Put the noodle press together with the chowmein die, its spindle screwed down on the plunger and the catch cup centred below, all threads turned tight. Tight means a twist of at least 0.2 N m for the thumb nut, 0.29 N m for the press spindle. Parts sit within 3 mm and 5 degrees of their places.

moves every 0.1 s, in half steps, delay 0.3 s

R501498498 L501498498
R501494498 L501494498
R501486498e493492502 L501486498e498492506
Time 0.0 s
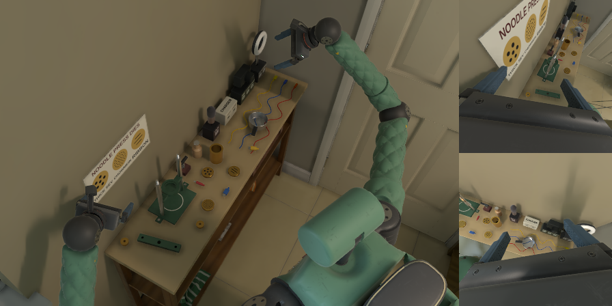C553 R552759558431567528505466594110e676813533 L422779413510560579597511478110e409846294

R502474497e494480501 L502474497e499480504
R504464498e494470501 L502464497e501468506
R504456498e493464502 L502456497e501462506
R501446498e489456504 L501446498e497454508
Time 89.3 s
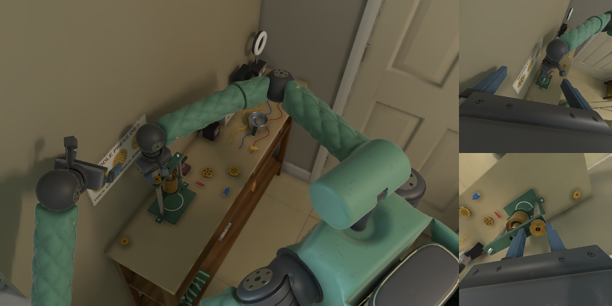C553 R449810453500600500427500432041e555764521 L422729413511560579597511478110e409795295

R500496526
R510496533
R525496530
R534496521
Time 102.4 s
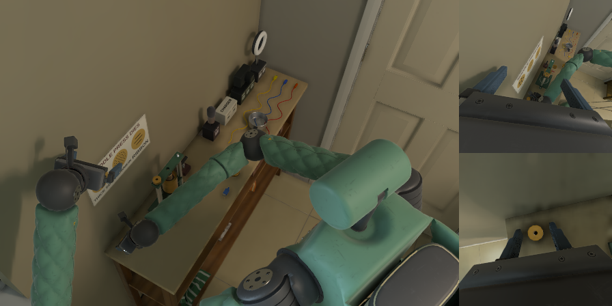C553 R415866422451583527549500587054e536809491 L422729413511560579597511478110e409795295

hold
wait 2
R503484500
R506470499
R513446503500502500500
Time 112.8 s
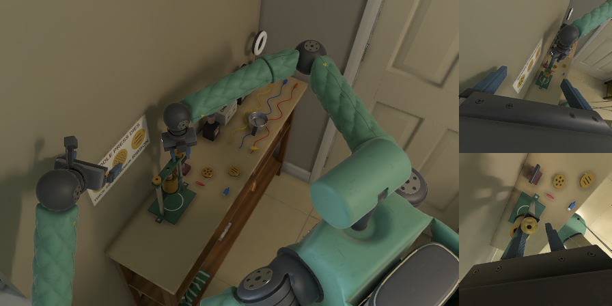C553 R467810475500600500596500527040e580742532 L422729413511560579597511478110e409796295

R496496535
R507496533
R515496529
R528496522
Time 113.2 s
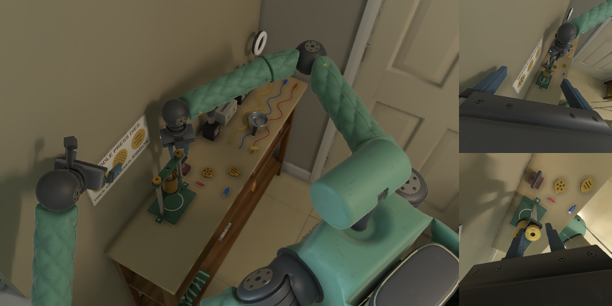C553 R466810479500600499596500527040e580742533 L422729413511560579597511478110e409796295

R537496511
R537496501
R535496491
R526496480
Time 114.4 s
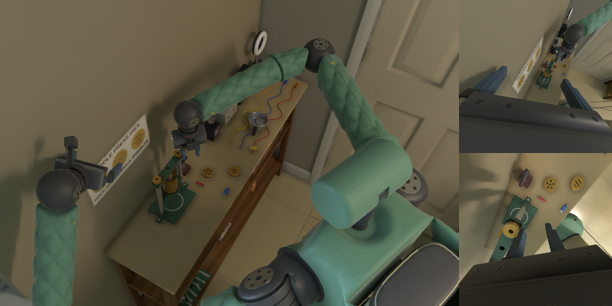C553 R476810477501600500597499526039e587742535 L422729413511560579597511478110e409796294

R472498506
R480498520
R488498529
R493496532
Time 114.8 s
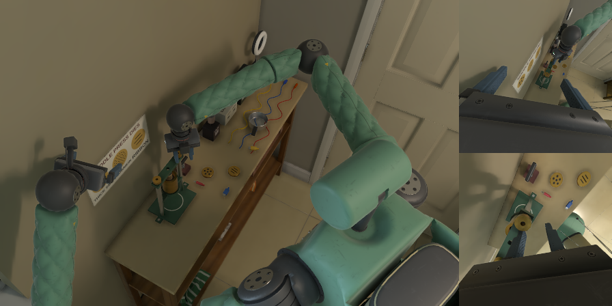C553 R469810473501600500596499527039e581741533 L422729412511560579597511478110e409796295

R497496533
R504496534
R512496530
R526496522
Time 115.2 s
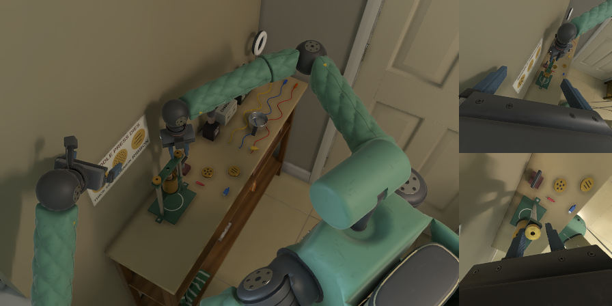C553 R466810479500600499596500527040e580742533 L422729413511560579597511478110e409796295

R535496514
R539496502
R537496498
R523496503
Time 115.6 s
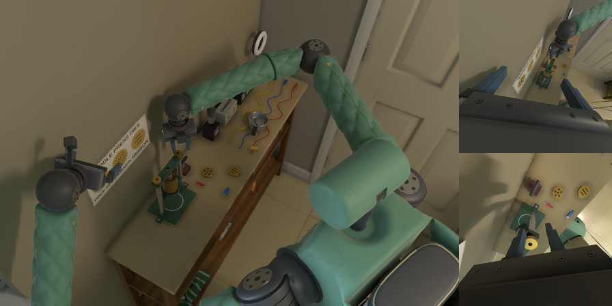C553 R467810485500600500597500526040e584742534 L421729413511560579597511478110e409796295

R501496511
R465498503
R436500488
R449500484
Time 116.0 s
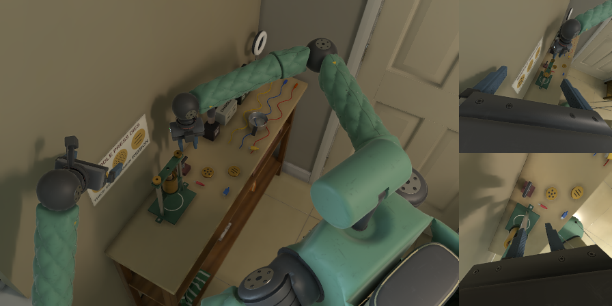C553 R473809486500600500597500526039e589742536 L422729413510560579597511478110e409796295

R483498492
hold
hold
hold
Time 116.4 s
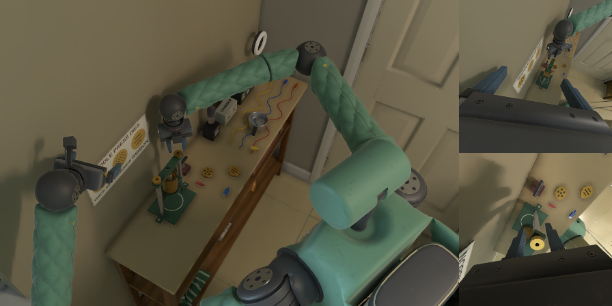C553 R463810485501600500596499526039e580743533 L421730413511560579597511478110e409796295

hold
hold
R500498497
R501498498
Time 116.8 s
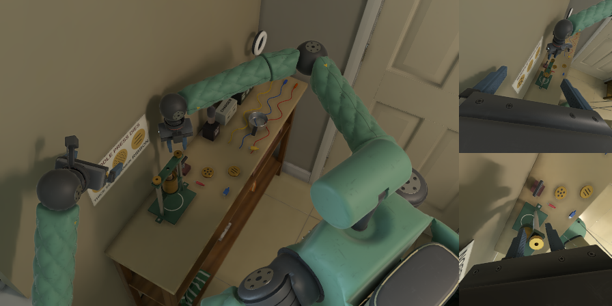C553 R464810485500600500596500526039e580743533 L422729413510560579597511478110e409796295

hold
hold
R508496473
R510496452500500500477
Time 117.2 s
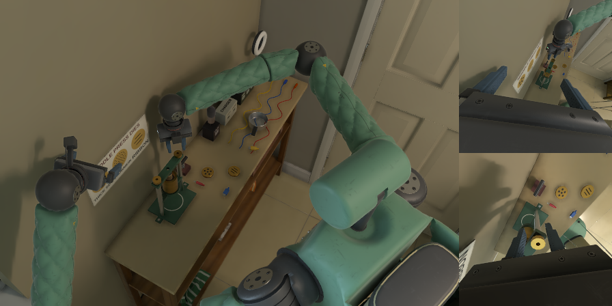C553 R463810484500600500596500526039e580743533 L422729413511560579597511478110e409796295

R508496461
hold
hold
R501498498499506502500e488502496
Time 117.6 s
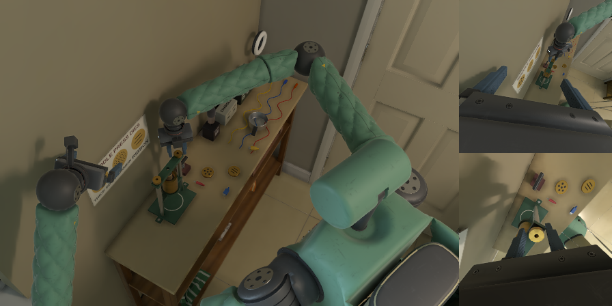C553 R464810478500600500596500526033e579743532 L422729413511560579597511478110e409796295

R501498498499536502500e488500496
R501498498499570502500
R501498498499586502500
R501498498499588502500
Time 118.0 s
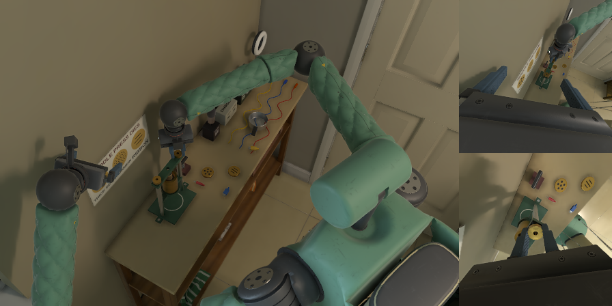C553 R465810478501600500598499522026e578742532 L422729413511560579597511478110e409796295

R500498497499588502500
R500498497502586501500e491494495
R500498497502552501500
R500498497499520502500
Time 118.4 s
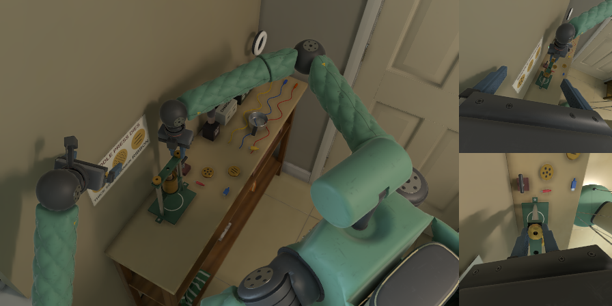C553 R465810478501600500592499461026e578741532 L422729413511560579597511478110e410796294

R503498500500490500500
hold
hold
hold
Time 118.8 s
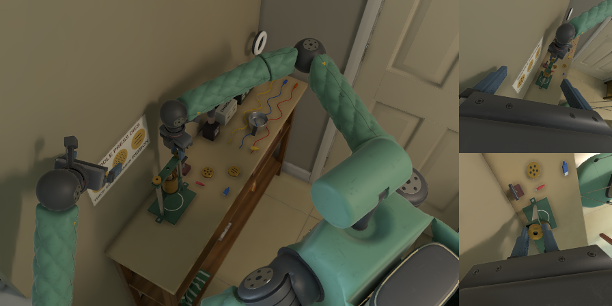C553 R465810478501600500576500435026e578739531 L422729413511560579597511478110e409796294

hold
R501498498499510502500
R501498498499520502500
R501498498500516500500
R501498498500508500500
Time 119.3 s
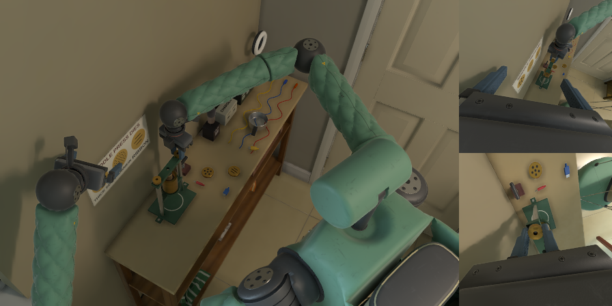C553 R465810478501600500579500439026e578739531 L422729413511560579597511478110e409796294

hold
hold
R503498500500500500500
hold
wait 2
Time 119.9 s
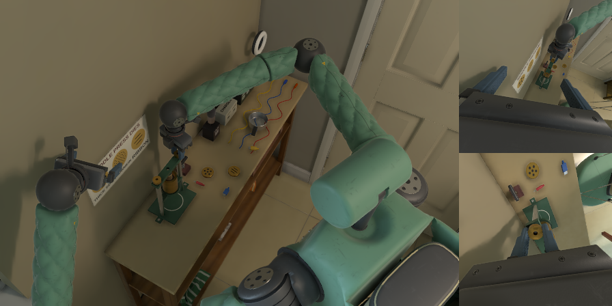C553 R465810478501600501574500433026e578739531 L422729413511560579597511478110e409796295

R503498500500500500518
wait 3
R503496500
hold
hold
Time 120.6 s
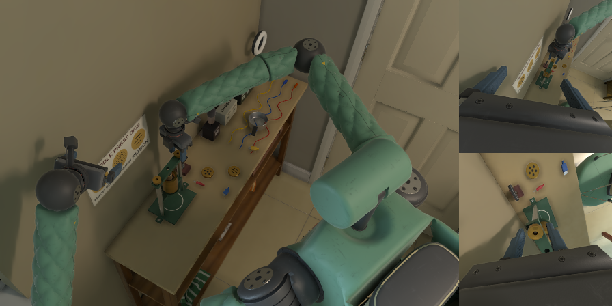C553 R465810478501600501574500433044e578739531 L422729413511560579597511478110e409796295

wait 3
R504496501499502502500
hold
hold
R504498498
hold
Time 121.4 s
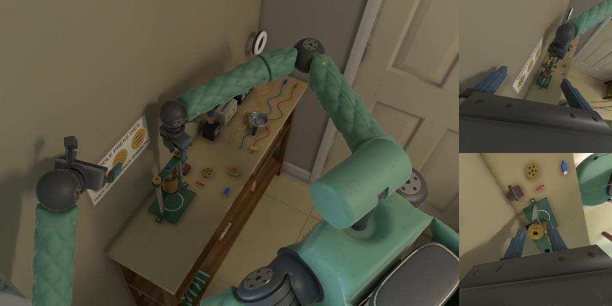C553 R465810478501600500574500432044e578739532 L422729413511560579597511478110e409796295

hold
R503496500500470500500
R503496500500434500500
R503498500500414500500
R503498500500410500500
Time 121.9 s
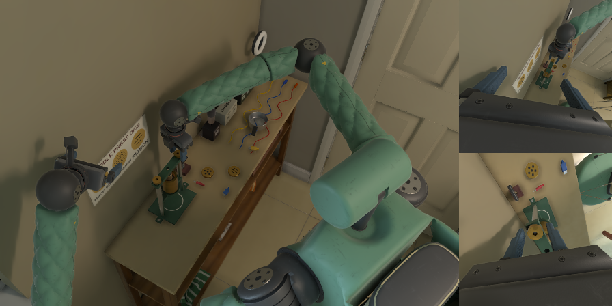C553 R465810478501600500573500432044e579739532 L422729413511560579597511478110e409796295

R503498500500410500500
R503496500500410500500
R503496500500410500500e490510497
R503496500498412499500
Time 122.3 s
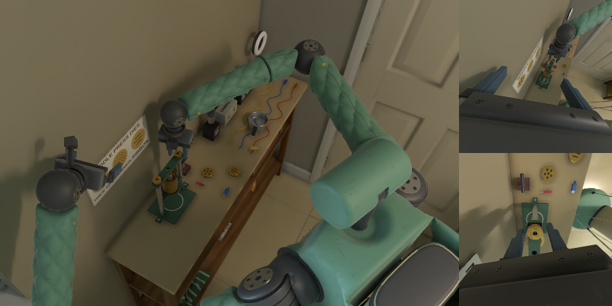C553 R465810478501600500598499483044e578741532 L422729413511560579597511478110e409796295

R503488500498440499500
R503476500499476502500
R508462496500496503500
R516454492502498501500
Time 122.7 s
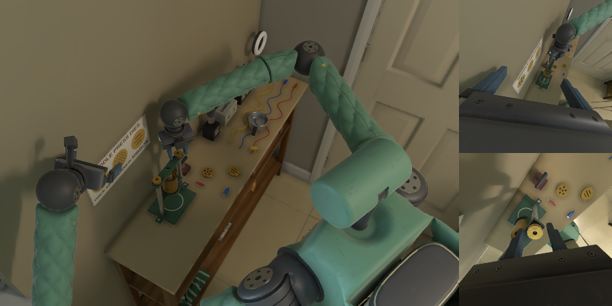C553 R465810478501600500588499547044e578743532 L422729413511560579597511478110e409796294

R536462483505494504500
R559482470507492508500
R571502467507490511500
R572514472507488511500e539504512
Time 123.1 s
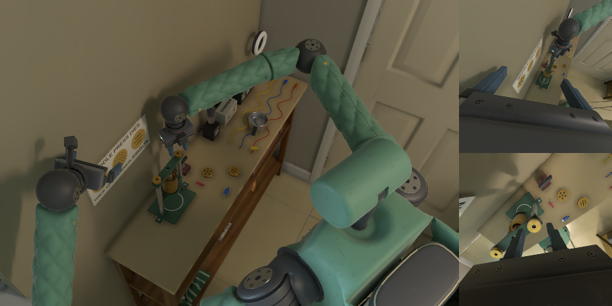C553 R466803477500600501582499557044e580740532 L422729413511560579597511478110e409796294

R567540489511484511500e546512515
R554564509513482513500 L503498500
R540582523510484513500
R529588538510484513537
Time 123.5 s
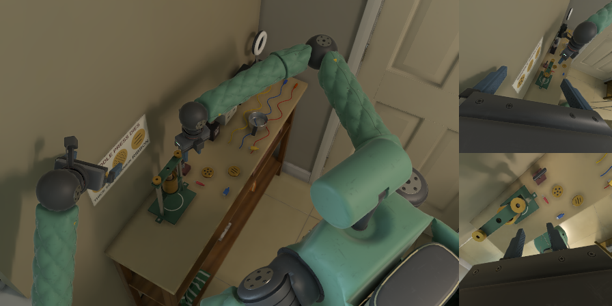C553 R479803471493600506577502563044e590738535 L422729413511560579597511478110e409796295

R519594545510484513500e539554512
R509594547512484514500
R491586554513484515500
R475578559513482515500
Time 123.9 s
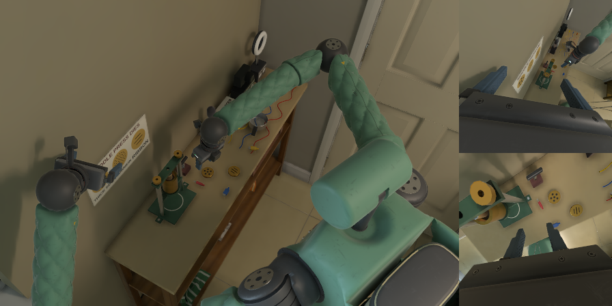C553 R488819476482598513569503573044e601746539 L422729413511560579597511478110e409796295

R454560563513482515500e494536498
R438540561512482514500
R434518550510486513500
R445506536508490509500
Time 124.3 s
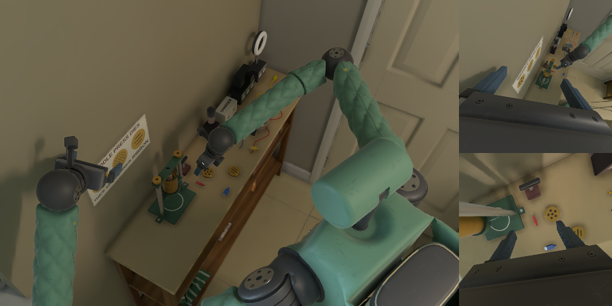C553 R486838487471594518559503581081e607757540 L422729413511560579597511478110e409796294

R459496524505494506500
R477494513502496504500
R489494507e482498497
R495496504502500501500
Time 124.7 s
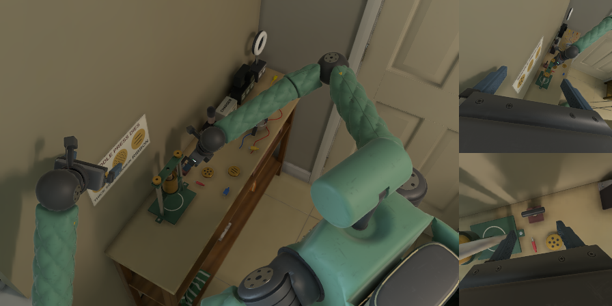C553 R474845497461590521550501586081e604761540 L422729413511560579597511478110e410796294

hold
hold
hold
R498508503
